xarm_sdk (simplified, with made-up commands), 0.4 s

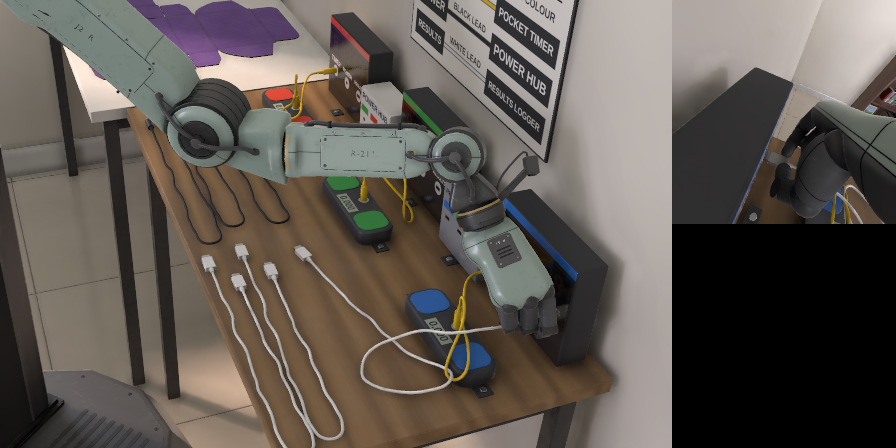R 841 136 841, 17 22 -96, 70 -71 -3, 3, tips 22 39 128, 24 70 131, 8 54 76, -13 51 68. Base. Camera 1005 -901 1702, -34 75 -57, 90 43 4
arm.set_servo_cartesian([840.9, 136.4, 840.6, -178.0, -16.1, 44.2])
arm.set_gripper_position(24)
arm.move_thumb(22.0, 39.5, 128.3)
arm.move_index(24.1, 69.9, 131.3)
arm.move_middle(8.3, 53.8, 76.4)
arm.move_ring(-13.5, 51.3, 68.2)
base.move(0.0, 0.0, 0.0)

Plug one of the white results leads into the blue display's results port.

arm.set_servo_cartesian([846.6, 146.2, 842.9, -178.3, -16.3, 42.1])
arm.set_gripper_position(0)
arm.move_thumb(26.9, 67.8, 111.9)
arm.move_index(30.1, 41.8, 111.2)
arm.move_middle(8.3, 53.6, 76.1)
arm.move_ring(-14.0, 51.8, 67.6)
